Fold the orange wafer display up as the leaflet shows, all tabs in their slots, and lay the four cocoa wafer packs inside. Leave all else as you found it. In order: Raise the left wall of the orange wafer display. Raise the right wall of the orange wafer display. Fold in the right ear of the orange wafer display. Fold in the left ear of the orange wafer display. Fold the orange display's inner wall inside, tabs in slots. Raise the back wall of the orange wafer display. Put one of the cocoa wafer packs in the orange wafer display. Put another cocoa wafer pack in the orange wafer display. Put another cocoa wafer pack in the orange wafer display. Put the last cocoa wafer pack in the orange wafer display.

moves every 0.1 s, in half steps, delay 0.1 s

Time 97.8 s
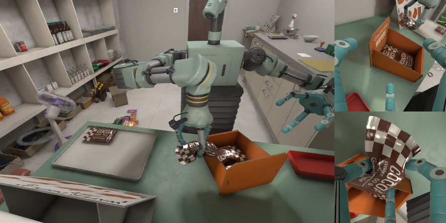C534 R529597339503599484483516597059t500460647i531519647m468518647e471553383 L605582351416534457446438556119t500568647i559466647m442466647e695592424

R646502518
R644508517
R625534511
R591572500
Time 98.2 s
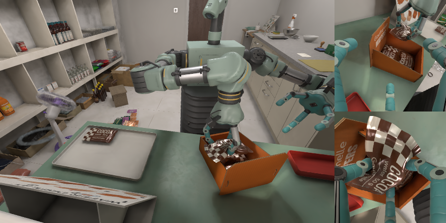C534 R549597341503599483479517596059t500460647i531519647m468518647e484554378 L605582351416534457446438556119t500568647i559466647m442466647e695592424

R554600493
R525608489
R509596491
R503584495
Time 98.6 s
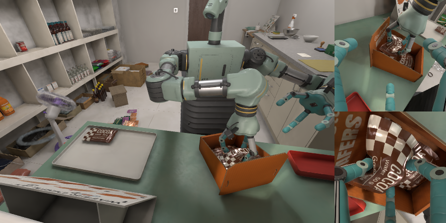C534 R562610340503599483479517596059t500460647i531519647m468518647e494562375 L605582350416534457446438556119t500568647i559466647m442466647e695592424

R502564498t500501500i501500500m499500500
R500538500t500494500i507503500m493504500
R498516500t500488500i513507500m487507500
Rt500487500i514507500m486508500
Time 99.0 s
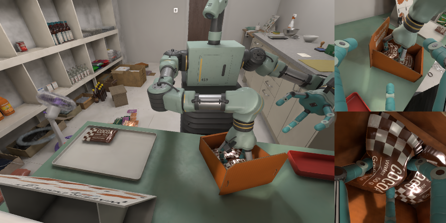C534 R562622339504599483479517596063t500458647i533520647m466520647e495570375 L605582351416534457446438557119t500568647i559466647m442466647e695592424

hold
Ri505503500
hold
hold
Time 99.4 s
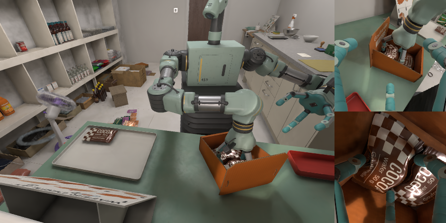C534 R562623339504599483479517596092t500446647i547527647m453527647e495571375 L605582351416534457446438557119t500568647i559466647m442466647e695592424

hold
hold
hold
hold
R496498503
R494498503
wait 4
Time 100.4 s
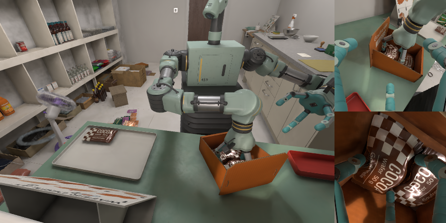C534 R562623339504598483479517596092t500446647i547527647m453527647e494571376 L605582351416534457446438557119t500568647i559466647m442466647e695592424

R499480504e504500499
R497460506e506484497
R498430512
R494406517t500498500i502501500m499501500
R482386519
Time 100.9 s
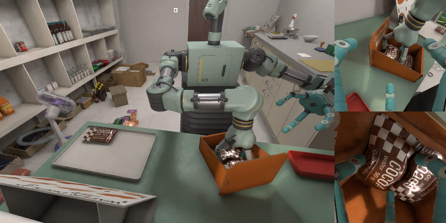C534 R562619339504599483479517596092t500446647i547527647m453527647e494569375 L605582351416534457446438557119t500568647i559466647m442466647e695592424

R462380517t500498500i502501500m498501500
R426406504
R392438491t500498500i502501500m498501500
R366472480
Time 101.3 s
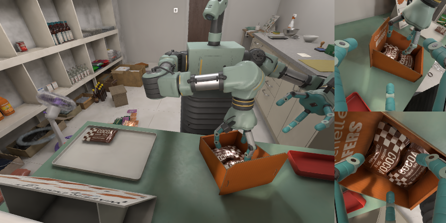C534 R557601341504598483479518596096t500444647i548528647m451528647e490557377 L605582351416534457446438557119t500568647i559466647m442466647e695593424

R354488478t500498500i503501500m498501500
R351496490502504500500e394508539
R352500508502506500500t500498500i502501500m498501500
R355502532504510501500
